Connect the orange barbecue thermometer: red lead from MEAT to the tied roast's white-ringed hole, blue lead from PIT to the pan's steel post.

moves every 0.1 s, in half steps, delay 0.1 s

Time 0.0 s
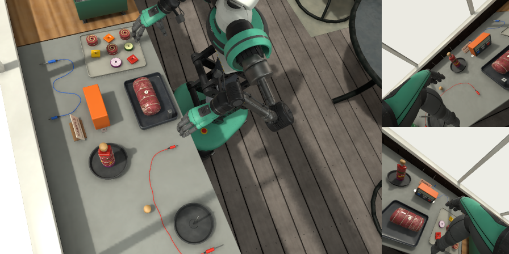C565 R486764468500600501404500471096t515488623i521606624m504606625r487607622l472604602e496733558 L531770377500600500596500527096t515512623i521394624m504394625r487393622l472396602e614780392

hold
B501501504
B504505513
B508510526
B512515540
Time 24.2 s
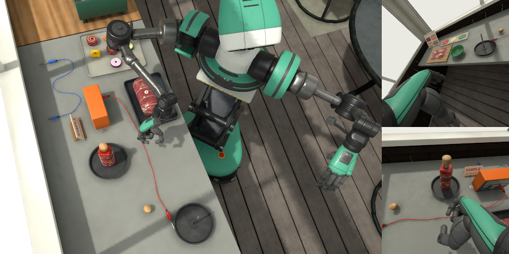C565 R493821376527584452407535509013t517527606i517567607m506543574r490540566l479539560e455762465 L645770336500600500546500589096t515512623i521394624m504394625r487393622l472396602e692780407

R505480481500494504500t500500501i500500501m500500501r499500500l501500500
R511488459501486506500m500500501r500500501l500500501
R518500437501480511500i500501500
R524518416502472515500
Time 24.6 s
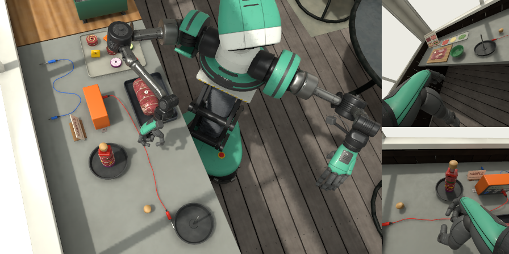C565 R494818370527585455405531502012t517528607i517566608m506543574r490540566l479539559e457761462 L645770336500600500546500589096t515512623i521394624m504394625r487393622l472396602e692780407

R525532401504468519500
R528542395504466519500
R529542392502466520500
R529542392502466520500
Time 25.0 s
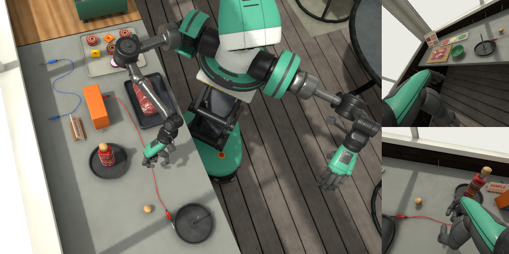C565 R500826350525589463404519481012t517528607i518566607m506543574r490540566l478539560e464762445 L645770336500600500546500589096t515512623i521394624m504394625r487393622l472396602e692780407

R529542392502466520500
R528544395502466520500
R527544400501468518500
R521544415500472516500
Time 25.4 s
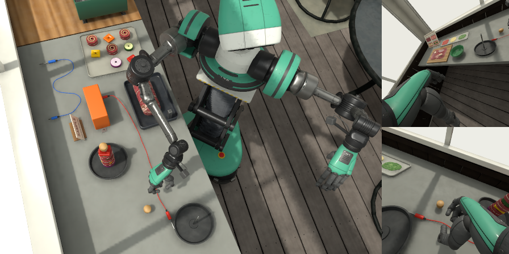C565 R505835328521593471410507458012t517528607i518566607m506543574r490540566l478539560e478767429 L645770336500600500546500589096t515512623i521394624m504394625r487393622l472396602e692780407

R517544433501478513500
R510542457500486509500
R506538478
R501530493498498501500
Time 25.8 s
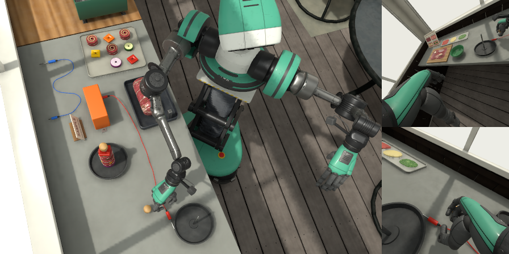C565 R509844316517595475416501446012t517528607i518566607m506543574r490540566l478539560e491774420 L645770336500600500546500589096t515512623i521394624m504394625r487393622l472396602e692780407

R499518498
R500508500
R500502500
hold
